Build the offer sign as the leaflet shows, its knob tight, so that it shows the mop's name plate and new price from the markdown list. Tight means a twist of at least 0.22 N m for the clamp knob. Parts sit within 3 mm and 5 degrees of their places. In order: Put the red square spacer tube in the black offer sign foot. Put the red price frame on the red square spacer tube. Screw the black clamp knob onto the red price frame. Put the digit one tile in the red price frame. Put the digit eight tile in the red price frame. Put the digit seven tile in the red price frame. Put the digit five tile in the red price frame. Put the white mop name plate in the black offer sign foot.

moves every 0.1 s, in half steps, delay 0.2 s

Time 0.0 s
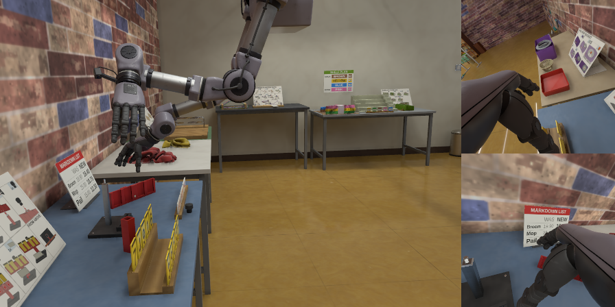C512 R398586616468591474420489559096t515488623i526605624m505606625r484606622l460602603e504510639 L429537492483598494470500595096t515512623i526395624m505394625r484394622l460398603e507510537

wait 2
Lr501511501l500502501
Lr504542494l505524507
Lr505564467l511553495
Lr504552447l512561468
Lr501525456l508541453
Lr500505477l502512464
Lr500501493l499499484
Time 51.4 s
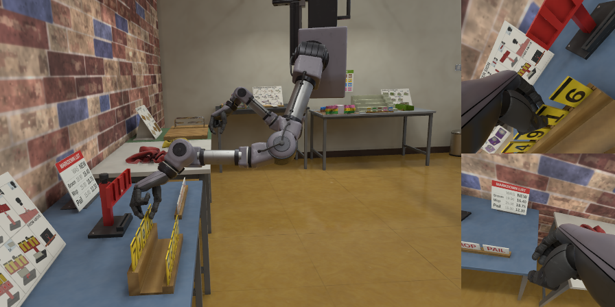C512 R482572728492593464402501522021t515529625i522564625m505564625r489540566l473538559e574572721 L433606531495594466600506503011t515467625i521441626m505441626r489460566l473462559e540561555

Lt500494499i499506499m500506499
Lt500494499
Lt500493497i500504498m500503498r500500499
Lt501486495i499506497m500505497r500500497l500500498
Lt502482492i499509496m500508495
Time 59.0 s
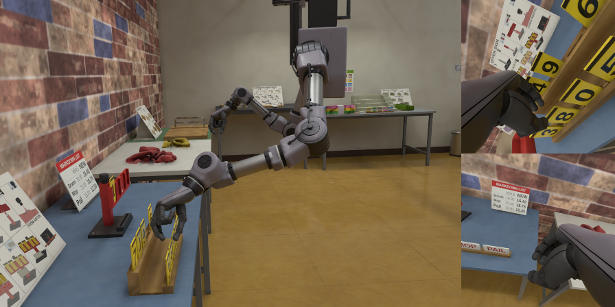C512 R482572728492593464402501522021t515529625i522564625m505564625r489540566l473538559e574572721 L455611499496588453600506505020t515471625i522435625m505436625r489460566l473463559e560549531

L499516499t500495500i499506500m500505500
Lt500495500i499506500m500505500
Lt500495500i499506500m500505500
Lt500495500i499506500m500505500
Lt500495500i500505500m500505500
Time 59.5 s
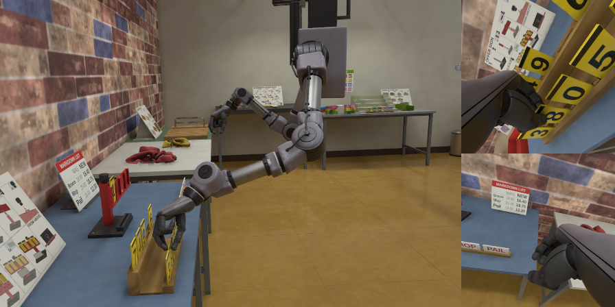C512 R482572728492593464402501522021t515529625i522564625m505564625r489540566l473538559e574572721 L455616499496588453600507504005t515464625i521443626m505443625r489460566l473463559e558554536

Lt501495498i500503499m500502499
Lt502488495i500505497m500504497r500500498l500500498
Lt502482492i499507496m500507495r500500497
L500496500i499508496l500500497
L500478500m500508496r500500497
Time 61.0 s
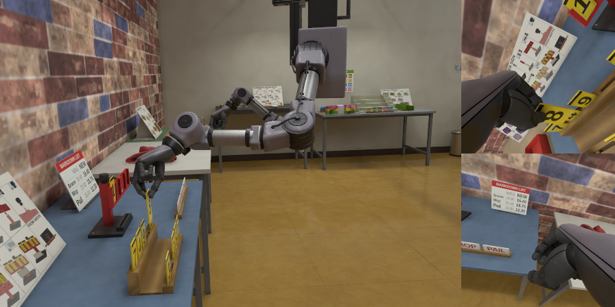C512 R482572728492593464403501522021t515529625i522564625m505564625r489540566l473538559e574572721 L439578508496588453600507504000t515460624i521446626m505446625r488459557l473462552e549543528

L423432576500502500500r500498499l500499499
L427440583
L429444587
L431450596
L437458599
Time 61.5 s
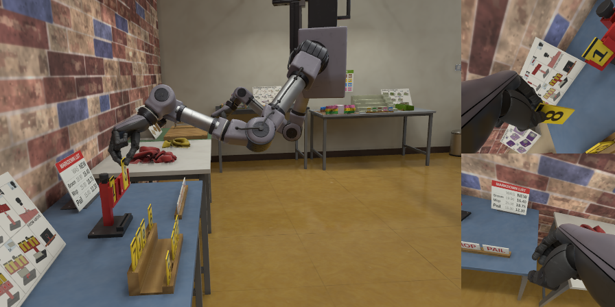C512 R482572728492593464403501522021t515529625i522564625m505564625r489540566l473538559e574572721 L417558531495589454600507502000t515460624i521446626m505446625r488457555l472460551e516548559

L443466607
L448478610499502501500
L453494617
L464516611500502500500
L475542595
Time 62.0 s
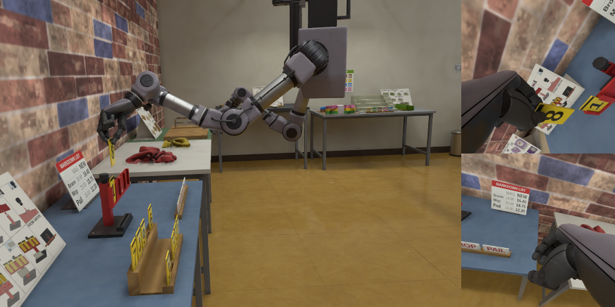C512 R482572728492593464403501522021t515529625i522564625m505564625r489540566l473538559e574572721 L401551561495588453600507502000t515460624i521446626m505446625r488457555l472460551e501541588

L485564571
L494570542
L497562520
L499536504
hold
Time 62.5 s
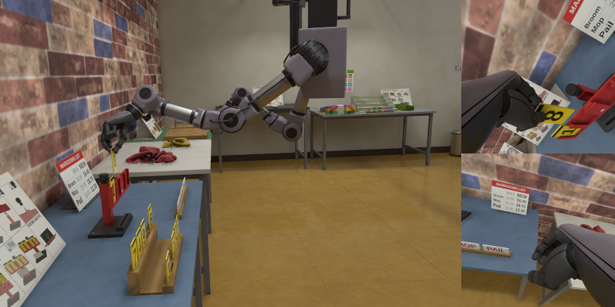C512 R482572728492593464402501522021t515529625i522564625m505564625r489540566l473538559e574572721 L398564578495588453600507501000t515460624i521446626m505446625r488457555l472460551e501542599

hold
hold
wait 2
L501500499
hold
hold
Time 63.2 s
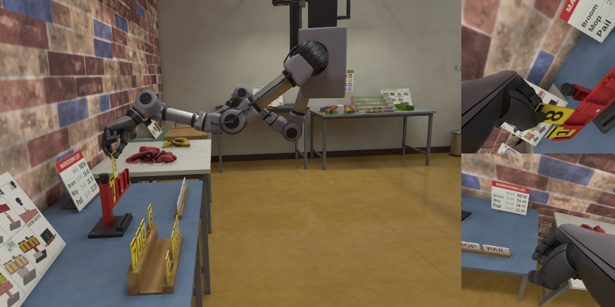C512 R482572728492593464402501522021t515529625i522564625m505564625r489540566l473538559e574572721 L397567578494588454600507501000t515460624i521446626m505446625r488457555l472460551e502543599

hold
L503504500501502504500
L506510500503504506500
L506520500
L501522499
L499514499
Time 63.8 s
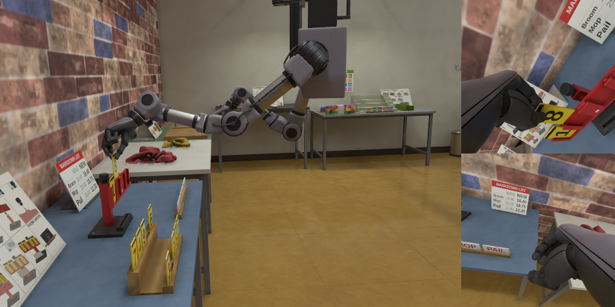C512 R482572728492593464402501522021t515529625i522564625m505564625r489540566l473538559e574572721 L398569578491589455600509499000t515460624i521446626m505446625r488457555l472460551e505546598

hold
L500500500
Lt503485495i499510496
hold
hold
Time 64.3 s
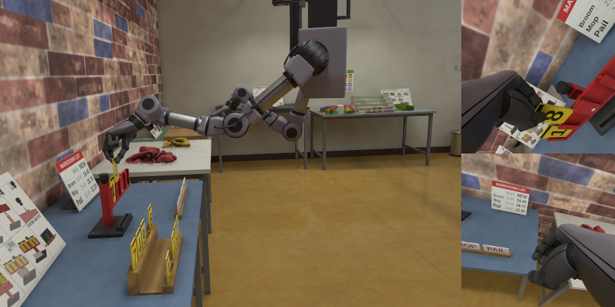C512 R482572728492593464402501522021t515529625i522564625m505564625r489540566l473538559e574572721 L398571577491589455600509499000t515460624i521446626m505446625r488457555l472460551e505546598

L499516501
L499536501
L500552500
L500558500
L500546500500502500500
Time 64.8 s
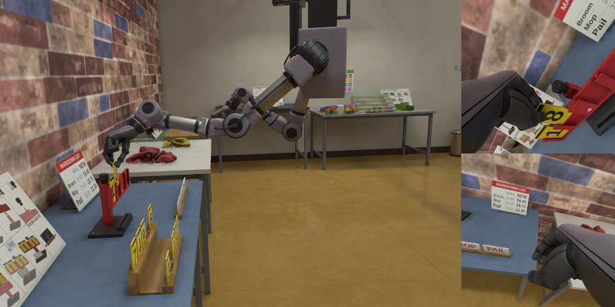C512 R482572728492593464402501522021t515529625i522564625m505564625r489540566l473538559e574572721 L398578578492589455600509500000t515461624i521447625m505447625r488457555l472460551e506547598

L500528500
L499512499
hold
L500500500
hold
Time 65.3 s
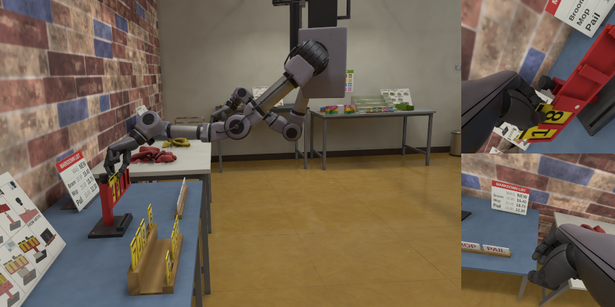C512 R482572728492593464402501522021t515529625i522564625m505564625r489540566l473538559e574572721 L398585577491589455600509499000t515461624i521447625m505447625r488457555l472460551e506548598

Lt501488496i499507497m500505498
Lt500496499i500503499m500502499
L500498500t500501500i500499500m500499500
hold
Lt500501500i500499500m500499500
Li500499500m500499500
L500496503t500501500
L503476511t500504500i500496500m500496500
L506456520t500508500i501492500m500492500r500502505l500501504
L511450509i501492500m500492500r500503506l501502505
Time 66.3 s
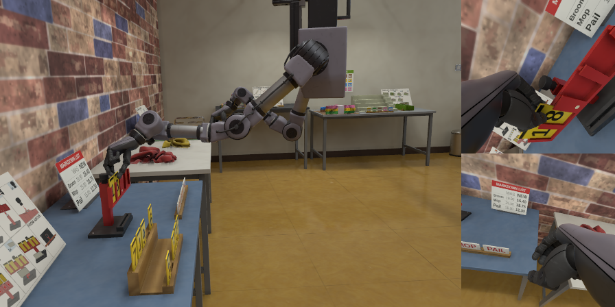C512 R482572728492593464402501522021t515529625i522564625m505564625r489540566l473538559e574572721 L398584578491589455600509499004t515463625i521444626m505444625r488457555l472460551e506548598

L518454485501498499500r500501506l501502506
L531470441503498497500r500501505l500501504
L542488406504498499500r500501505l500500503
L546502384504498499500l500500502
L546512379504498499500
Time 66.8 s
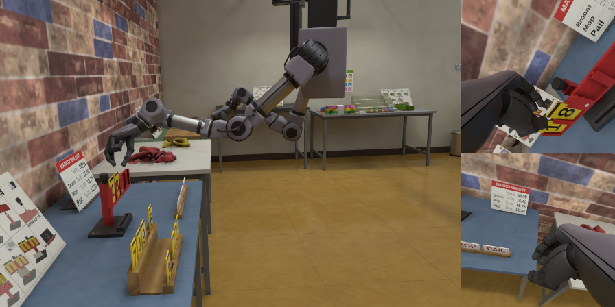C512 R482572729492593464402501522021t515529625i522564625m505564625r489540566l473538559e574572721 L402573575492589456600509499020t515471625i522436626m505436625r488459562l473462557e508550595

L543518379504498499500
L543522373504498499500
L542524377504498499500
L542528377
L543532376503498500500
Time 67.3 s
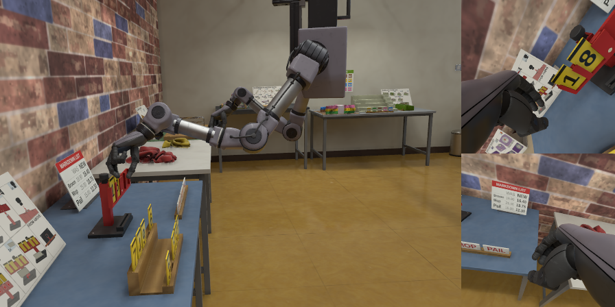C512 R482572728492593463402501522021t515529625i522564625m505564625r489540566l473538559e574572721 L415577542493591459600508501020t515471625i522436626m505436625r489460566l473462559e519555567

L543532376506498500500
L540532376
L539534377503498500500
L540540381504498499500
L537540390
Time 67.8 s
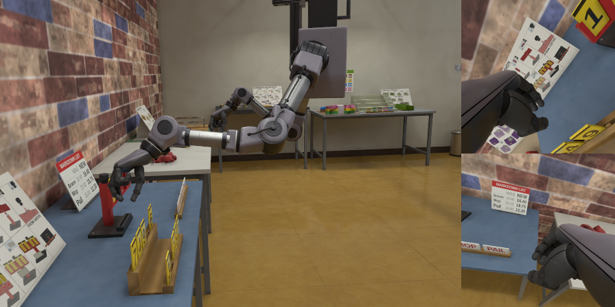C512 R482572728492593463402501522021t515529625i522564625m505564625r489540566l473538559e574572721 L426585508495593462600507503020t515471625i522436626m505436625r489460566l473462559e532548542

L527538414503498500500
L519536442
L509524472
hold
hold
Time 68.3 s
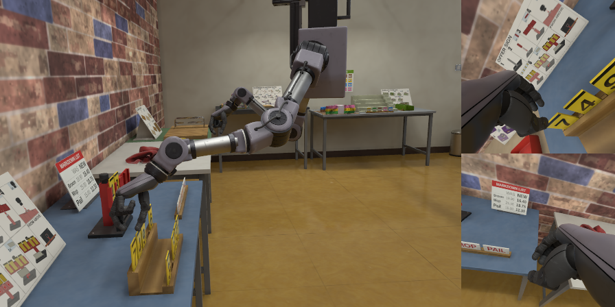C512 R482572728492593463403501522021t515529625i522564625m505564625r489540566l473538559e574572721 L434596482496594466600506505020t515471625i522436626m505436625r489460566l473462559e533541535

hold
hold
hold
hold
L500500503
hold
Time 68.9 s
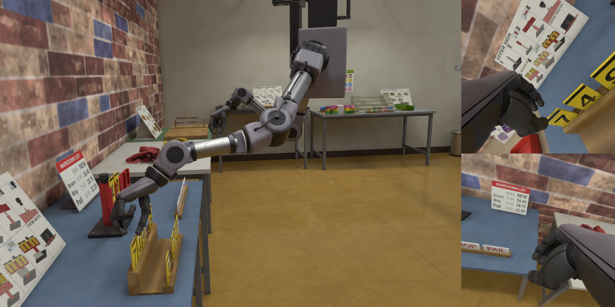C512 R482572728492593464402501522021t515529625i522564625m505564625r489540566l473538559e574572721 L435597481496594465600506505020t515471625i522436626m505436625r489460566l473462559e532541535

hold
hold
L500522500500502500500
L501544499t500497500i500503500m500502500
L500546500t500494500i499506500m500505500
L499530499i499506500
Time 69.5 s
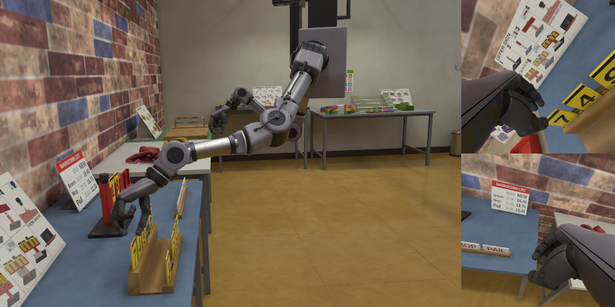C512 R482572728492593464402501522021t515529625i522564625m505564625r489540566l473538559e574572721 L435598481496594465600506504020t515471625i522436626m505436625r489460566l473462559e532542536

L500516500t500494500i499507500m500505500
Lt500495500i499507500m500505500
Lt500495500i499507500m500505500
Lt500495500m500505500
Lt500499500i500503499m500505500
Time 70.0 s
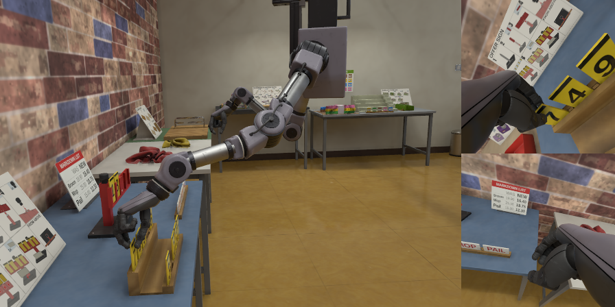C512 R482572728492593464402501522021t515529625i522564625m505564625r489540566l473538559e574572721 L435606481495594465600506504005t515464625i521444626m505442625r489460566l473462559e528543539

Lt501494498i500506498m500501499
Lt502487495i499508497m500503497r500500498l500500499
Lt503479492i499508497m500504497r500500497l500500497
L500496500t503478492i499509497m500506497
L499476499r500500497
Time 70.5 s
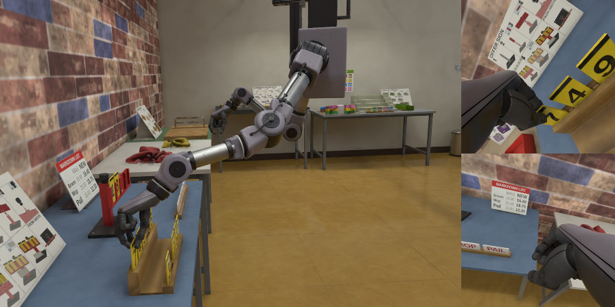C512 R482572728492593464402501522021t515529625i522564625m505564625r489540566l473538559e574572721 L435606481495594465600506504000t515463625i521449626m505447625r489460565l473462559e528543539

L497454500t503480493r500500497l500500498
L480434508l500500498
L459426524501502501500r500500497l500500498
L432420545l500499498
L420426559
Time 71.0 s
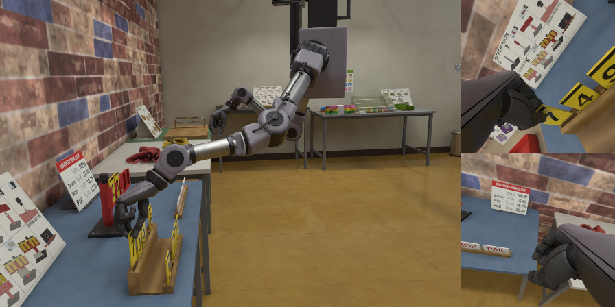C512 R482572728492593463402501522021t515529625i522564625m505564625r489540566l473538559e574572721 L434597482496594465600506504000t514462625i521449626m505447624r489460561l473462555e530541536

L410428574r500499498l500499498
L415434581
L419440589
L424448594499502499500r500499499l500499499
L430450606
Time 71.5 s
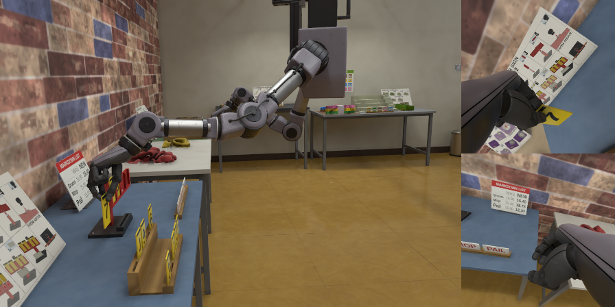C512 R482572728492593464403501522021t515529625i522564625m505564625r489540566l473538559e574572721 L410575501494594466600507503000t514462625i521449626m505447624r488459557l473461552e508534552

L437454610
L447460614t503480492r500499499l500499499
L454462621500502500500
L467470626
L475474629
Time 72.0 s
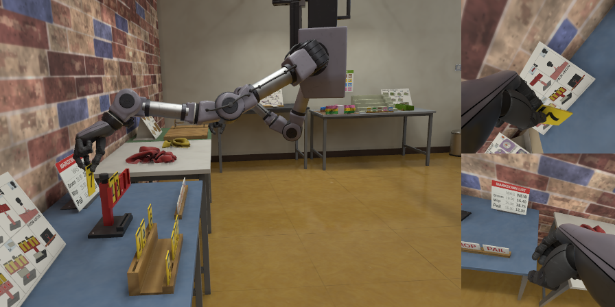C512 R482572728492593464403501522021t515529625i522564625m505564625r489540566l473538559e574572721 L394563528495594466600507502000t514462625i521449626m505447624r488458556l472460551e497528569

L486482631
L496486633500502500500
L508498633
L518506629
L527520622500502500500
